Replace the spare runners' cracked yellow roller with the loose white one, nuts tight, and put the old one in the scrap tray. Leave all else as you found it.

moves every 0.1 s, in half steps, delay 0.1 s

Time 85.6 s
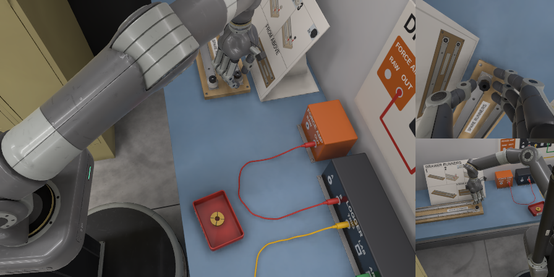C558 R512692425500600500417500444033t500471676i530527678m500527679r470527678e474586342

R498500501500502500500t500506500i500495500m500494499r500496500
R500500500500504500500
Ri500495500m500494500r500496500
Rt500504500i500495500m500496500r500495500
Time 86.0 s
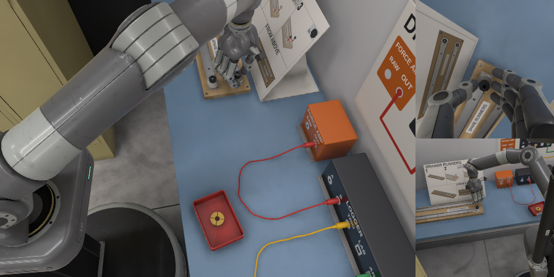C558 R512693425500600500416500446024t500475676i530523678m500523678r470524678e474586342

Rt500501500i500499500m500501500r500499500
Rt500512496i500495498m500494498r500495499
Rt500523490i500490496m500488496r500491497
R498500501500506500500t500525488i500488495m500486495r500489496
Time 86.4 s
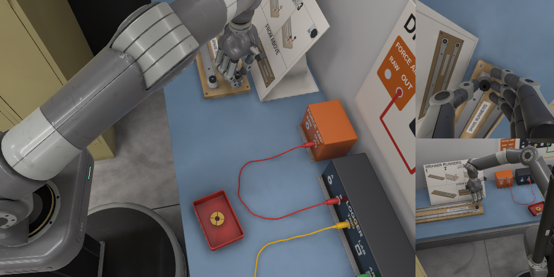C558 R512692425500600500416500446020t500478676i530519677m500522678r470520677e474586342

R496498500500542500500t500520490i500493497m500487495r500493497e487488510
R495498498501578502500t500517494i500497500m500486496e477480518
R493498499500596500500t500513495i500501501m500487496r500501501
R494498500500600500500t500512496i500502502r500502502
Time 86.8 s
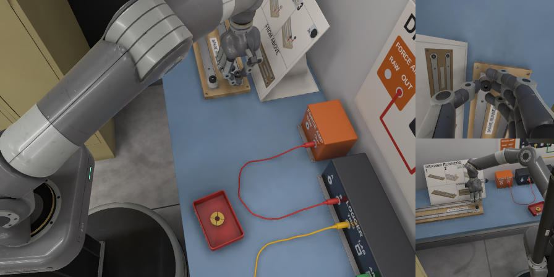C558 R512693425500600500401500483018t500481675i530510674m500523678r470511674e472585344

R494498502500600500500t500511496i500503501m500490497r500503501
R494498502500602500500t500508497i500503501m500491497r500503501
R497498503500602500500t500505498i500504501m500493498r500504501
R497498503500602500500
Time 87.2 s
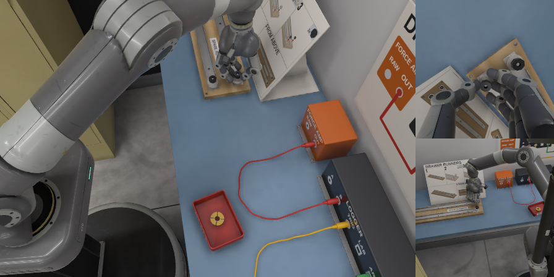C558 R512693425500600500418500557019t500480675i530513676m500523678r470515676e468582347

R497500503500602500500t500505499i500503501m500492498r500503501
R497500503500602500500t500507498i500501501m500491498r500501501
R499498503499602498500t500510497i500499500m500490497r500499500
R501500502499602498500t500510497m500491498
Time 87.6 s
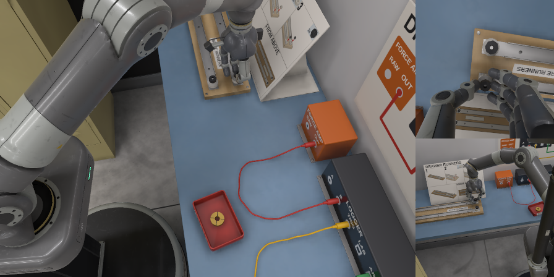C558 R512693425499600500483500598019t500479676i530515677m500522678r470518677e465580351

R501500502502604499500t500508498i500499500m500492498r500499500
R501500502502606499500t500507498i500501500m500494498r500501500
R501500502500606500500t500505498r500502500
R503500501500606500500t500503499i500503501m500495499r500503501
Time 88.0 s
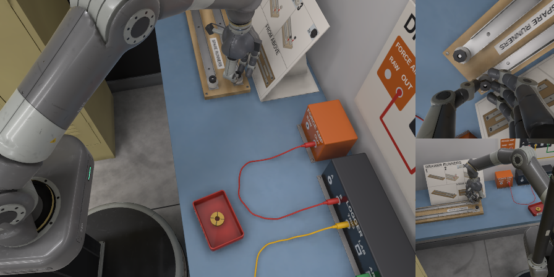C558 R511693425500600500559500581019t500479676i530515677m500522678r470517677e460578355

R503500501500606500500m500496499
R503500501500606500500t500504499m500495499
R502500499499604498500t500506498i500499500m500494498r500499500
R502500499499604498500i500499500r500499500e483496517
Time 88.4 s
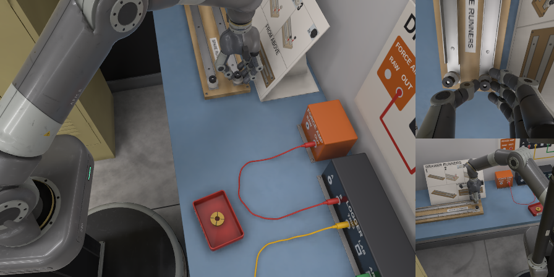C558 R512693425499600500599501512020t500478676i530517677m500521678r470519678e455577359

R502500499500606500500m500495498
R501502497500606500500t500505499i500501500r500501500
R501500497500604500500t500504499m500496499
R501500497500606500500
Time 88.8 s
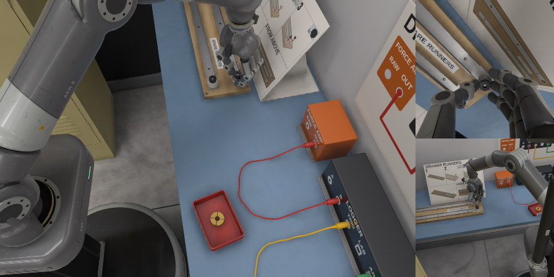C558 R512693425500600500577500436020t500478676i530516677m500521678r470519678e451576363

R501502497499608498500
R499502498497610499500
R499500498500610500500t500505498
R499502498500610500500
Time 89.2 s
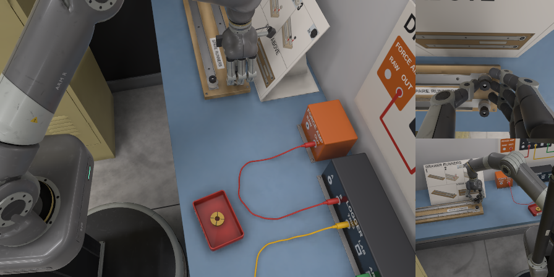C558 R512693425500600500503500400020t500477676i530517677m500521678r470519678e446577369

R499500498500610500500t500506498m500495498r500499500
R499500498498610501500t500507498i500499500
R499502498498612501500t500508497m500494498r500498499
R497502499500594500500
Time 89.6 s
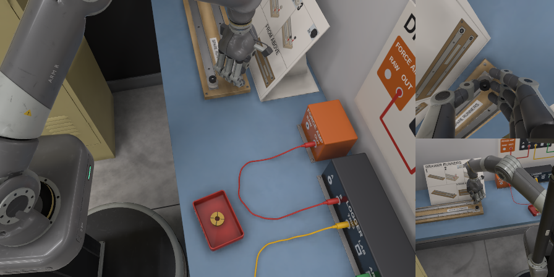C558 R512693425500600500426500432020t500478676i530517677m500521678r470519678e440579374

R497500499499548498500t500507498
Rt500507498i500499500
R497500499500500500500t500508498m500493498
hold
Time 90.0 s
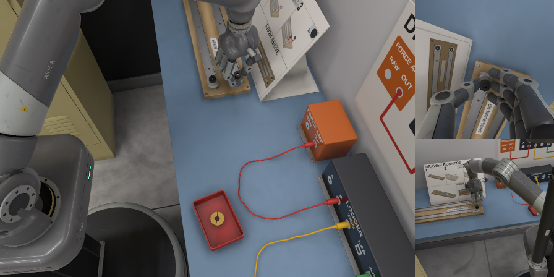C558 R512693425500600500408500460020t500478676i530516677m500521678r470518677e436581378

Rt500505499m500496499
R497500499500496500500t500501500m500499500
R497502499498492501500t500499500i500502500m500501500r500501500
R497502499498490501500t500497500i500504500m500503500r500503500e496506506
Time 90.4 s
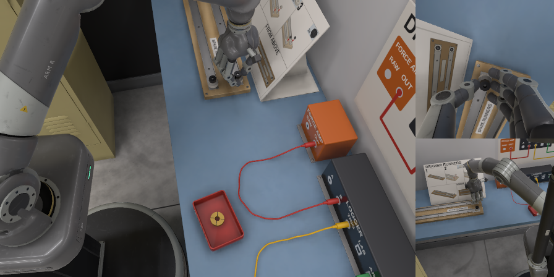C558 R512693425500600500409500459021t500477677i530516677m500522679r470518677e436580378

R497502499501472502500t500496499i500505500m500504499r500505500
R497500499501432502500t500494499i500508500m500506499r500507500
R501498497500402500500t500495499i500507501m500503500r500506501
R502498499500392500500i500506500
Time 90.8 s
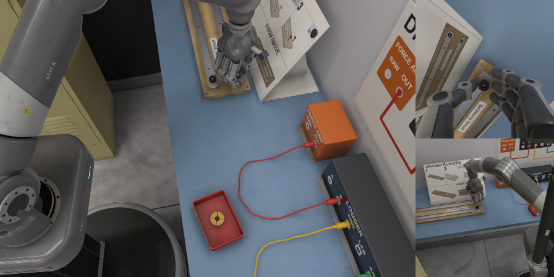C558 R511693425500600500430499429030t500472676i530522677m500526678r470523677e438580377

R501498502500390500500t500499500i500503500r500503501
R502498499502388499500i500502500
R502500499501390502500
R500500500501390502500
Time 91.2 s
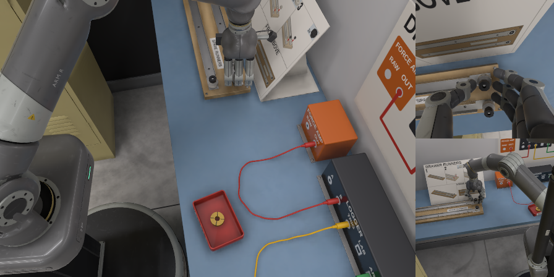C558 R512693425500600500509500400033t500470676i530526678m500527678r470526678e443577371

R500500500500390500500
R500498500500390500500
R500498500500392500500
R500500500501394502500
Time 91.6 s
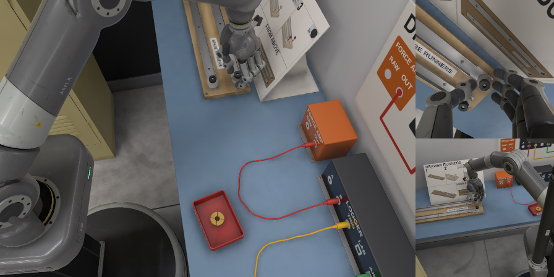C558 R512693425500600499581499441033t500471676i530527678m500527678r470527678e449576366

R500500500501394502500
R502500499500394500500
R500500500500396500500
R498500501500396500500
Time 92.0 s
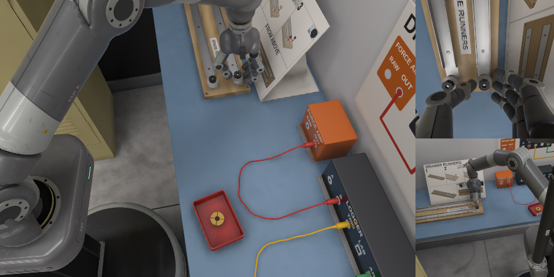C558 R512693425500600500598500519033t500471676i530527678m500527678r470527678e454576361

R500500500500396500500
R500500500501396502500
R500500500501396502500
R499500498500394500500
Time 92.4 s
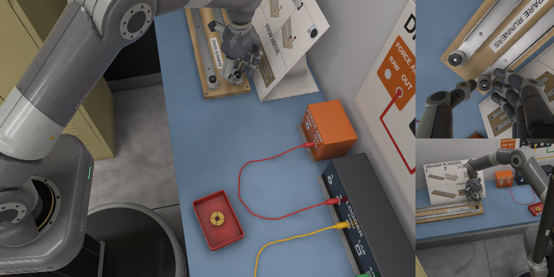C558 R512693426500600500554500584033t500471676i530527678m500527678r470527678e459577356

R499500498500394500500
R500500500500398500500
R500500500500400500500
R500500500500400500500
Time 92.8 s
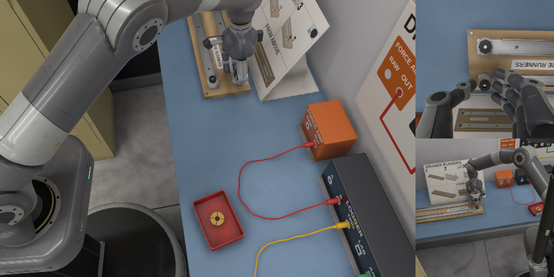C558 R512693425500600500476500597033t500471676i530527678m500527678r470527678e463579352

R498498501500400500500
R499498498500400500500
R499500498500400500500
R500502500500400500500
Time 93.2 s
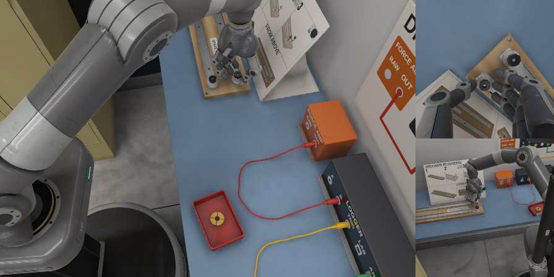C558 R511693425500600500415500552033t500471676i530527678m500527678r470527678e467580349

R500500500500400500500
R499500498500400500500e530522473
R499500498500398500500e549544456
R501502497500402500500e554558452
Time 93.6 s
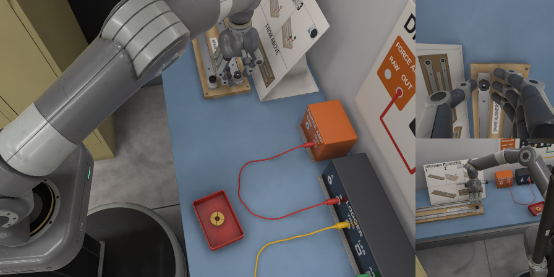C558 R511693425500600500403500476033t500471676i530527678m500527678r470527678e471584344

R502500499500438500500e535542469
R500498500500478500500
hold
hold
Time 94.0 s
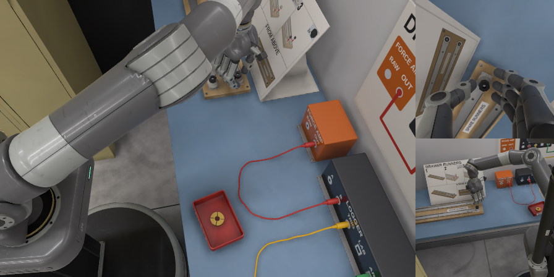C558 R512693425500600500419500441033t500471676i530527678m500527678r470527678e479592338

R501502502500504500500t500503500i500498500m500496500r500497500
Rt500505500i500496500m500495500r500496500
R499500503500502500500m500495500r500496500
Rt500505500i500496500m500495500r500496500
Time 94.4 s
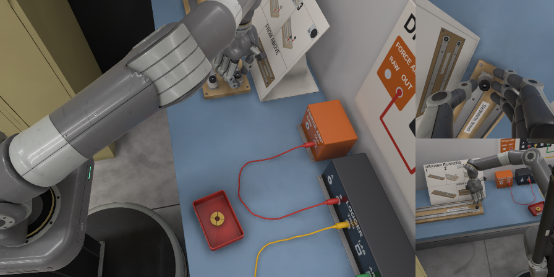C558 R512693425500600500418500443026t500473676i530524678m500523678r470524678e479592338

Rt500505500i500496500r500496500
Rt500501500i500501500m500499499r500501500
Rt500513495i500495498m500492497r500495498
R499500498500508500500t500524489i500489496m500486495r500489496
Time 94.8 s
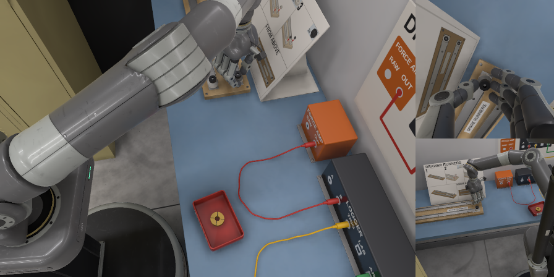C558 R512693426500600500418500443022t500476676i530522678m500522678r470521678e479592338

R499500498500546500500t500528486i500486495m500483494r500486495e479472517
R497500499500586500500t500525488i500491497e456450539
R495498498500602500500t500523490i500495499m500481494r500495499e444446548
R493498499500604500500t500518493i500500501m500482494r500500501e452458541
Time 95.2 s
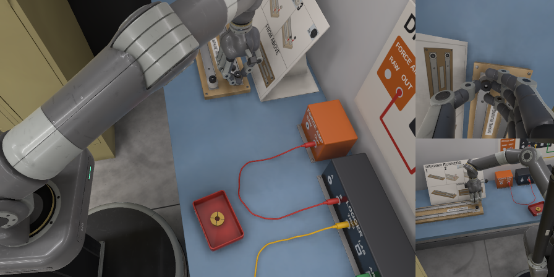C558 R512693426500600500401500484018t500481674i530509673m500523678r470508673e474587343

R494498500500602500500t500515495i500502502m500483495r500503502
R494498502500602500500t500512496i500504502m500486496r500504502
R494498502500602500500t500508497i500505502m500489497r500505502
R495498504500602500500t500505498i500506502m500490498r500506502
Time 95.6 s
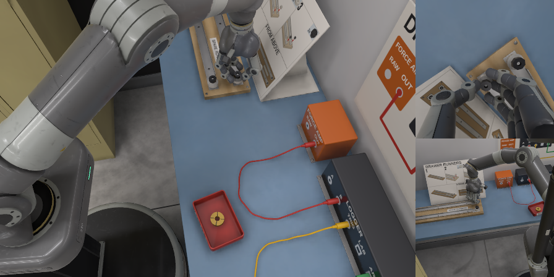C558 R512693425500600500419500559019t500481675i530511675m500523679r470511675e467581349

R497500503500602500500t500502499i500506502m500492498r500506502
R497500503500602500500i500505501m500493498
R499500503500604500500m500493498
R499500503499604498500t500508498i500500499m500492498r500500499
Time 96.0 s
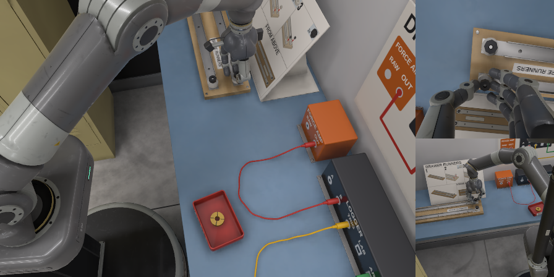C558 R512693425499600500484500599020t500478675i530517677m500521678r470517677e463579353

R499500503499606498500t500512496i500497499m500491497r500498499
R499500503500606500500t500514495i500496499m500490497r500497499
R501500502502606499500r500497499
R501500502502606499500m500489496
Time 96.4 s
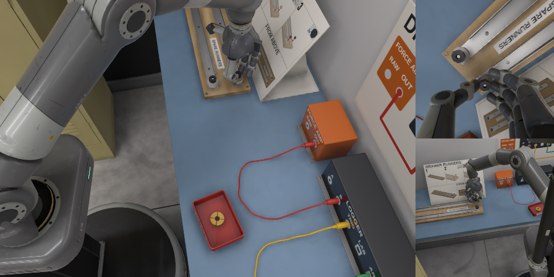C558 R512693425500600500561501579019t500478675i530515676m500521678r470515676e458578357

R501500502500606500500t500512496m500490497r500499500
R503500503500606500500t500510496i500501500
R503500503500606500500t500509497m500490497r500501501
R503500501499608498500i500502501m500491497
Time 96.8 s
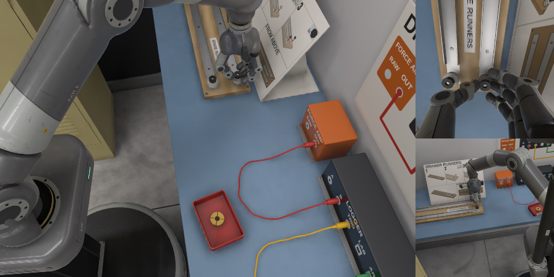C558 R511693425499600500600501509019t500479675i530514676m500521679r470514676e454577361

R503500501499606498500t500508498r500502501
R503500501500606500500
R502500499500606500500t500507497m500491497
R502500499499606498500t500506498i500501500m500493498r500501500
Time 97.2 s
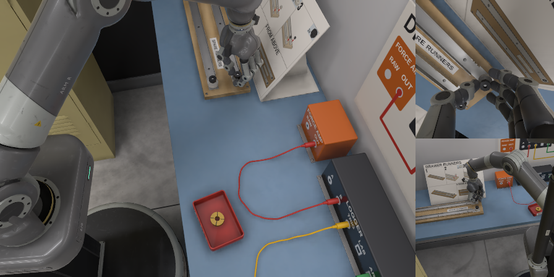C558 R511693425499600500575501433019t500478676i530516677m500521679r470515677e449577366

R502500499499606498500t500505498i500502500r500502500
R501500497500606500500t500504499
R501500497500606500500t500505498
R501502497500606500500t500508498i500499500m500491497r500499500
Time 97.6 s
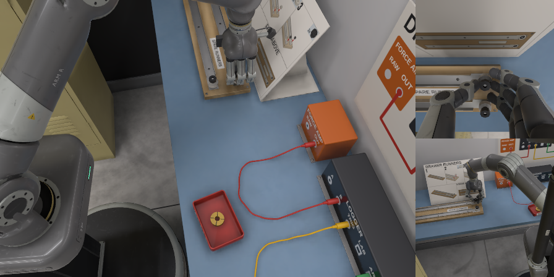C558 R512693425500600500502500400020t500478676i530518677m500521679r470517677e443578372

R499502498499606498500t500510497i500498500m500491497
R499500498497606499500m500490497r500498500
R499500498500578500500
R499502498500532500500t500508497m500491497
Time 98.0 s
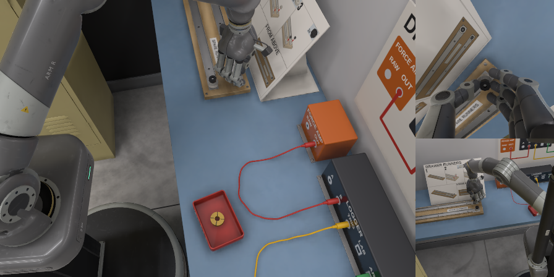C558 R512693426500600500430500429019t500479676i530516677m500521679r470516677e437581377

R499500498500506500500t500506498i500501500m500492498r500501500
Rt500505498i500502500m500493497r500502500
Rt500503499i500503501m500494498r500503501
Rt500502499i500501500m500496499r500501500
R499498498t500501500i500499500m500499500r500499500
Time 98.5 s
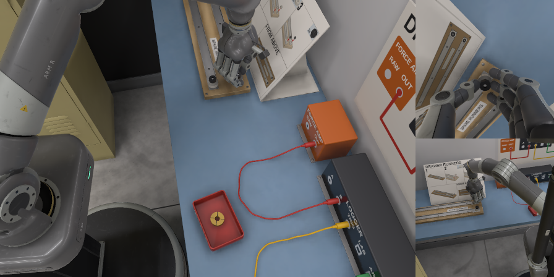C558 R512693426500600500425500434020t500478676i530518677m500521679r470517677e436581378

Rt500499500i500499500m500501500r500499500
Rt500498500i500501500m500503500r500501500
R500496500500494500500t500497500i500504500m500504500r500504500
R500486500500480500500t500494500i500507500m500506500r500508500
R500478500500468500500i500507501m500504500r500508501
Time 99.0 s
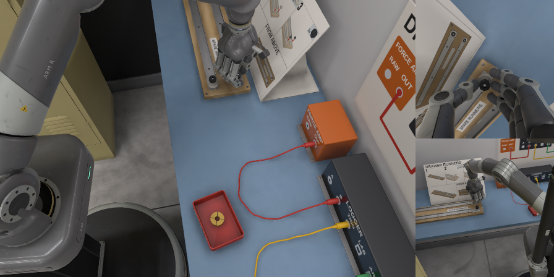C558 R512693425500600500426500433025t500475676i530518677m500524679r470518677e436581378

R500476500500464500500i500506501r500506501
R500482500500470500500t500499500r500504501
R502490499m500500499
R502498499500496500500
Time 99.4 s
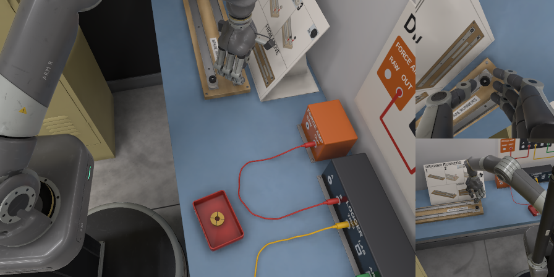C558 R512688426500600500445500417033t500471676i530525678m500528679r470525678e437578375

R500500500i500501500
hold
Rt500498501i500504501m500501501r500503501
Rt500486504i500523505m500514504r500521504
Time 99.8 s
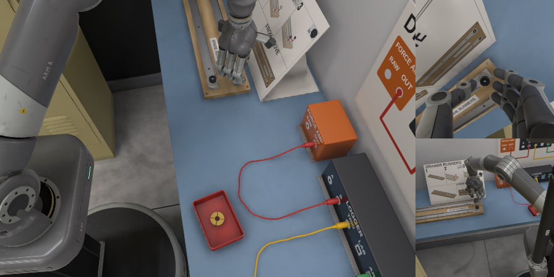C558 R512688425500600500446500416033t500471676i530527678m500527678r470527678e437578375

Rt500463506i500552503m500536505r500549504
Rt500449502i500578488m500553501r500575490
Rt500452497i500567481m500549496r500568482
Ri500541482r500550476
